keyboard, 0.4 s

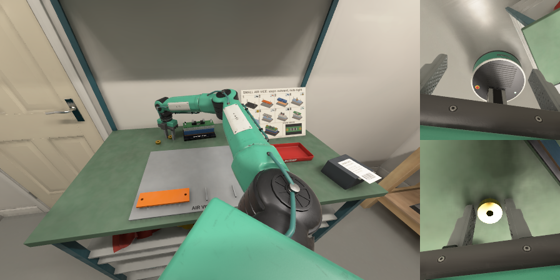R -244 496 715, 1 100 0, 92 -1 -40, 40. L -632 182 60, 0 100 0, 53 0 85, 110. Base. Head -58 36. Camera 508, 0 59 81, 100 0 0

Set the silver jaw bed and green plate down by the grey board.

R> r54 e9
